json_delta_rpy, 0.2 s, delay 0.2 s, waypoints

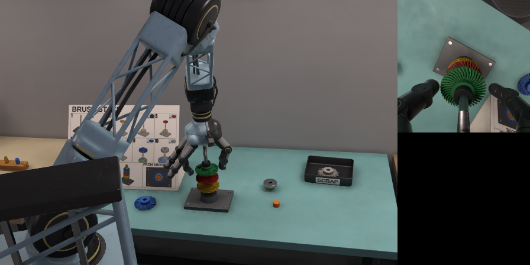R 523 -388 139, 0 0 -100, -2 100 0, 82, tips 0 -53 176, 30 123 159, 0 52 178, -30 123 158. Camera -808 -192 975, 88 -12 -47, -18 -98 -8

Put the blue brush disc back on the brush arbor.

{"arm": {"position": {"x": 0.5, "y": 0.0, "z": 27.1}, "rotation": {"roll": -0.1, "pitch": -0.3, "yaw": 0.0}, "grip": 0.52, "thumb": {"thumb_x": 0.0, "thumb_y": 0.4, "thumb_z": 0.0}, "index": {"index_x": 0.0, "index_y": 1.4, "index_z": -1.8}, "middle": {"middle_x": 0.0, "middle_y": -1.1, "middle_z": 0.0}, "ring": {"ring_x": 0.0, "ring_y": 1.7, "ring_z": -1.6}}}
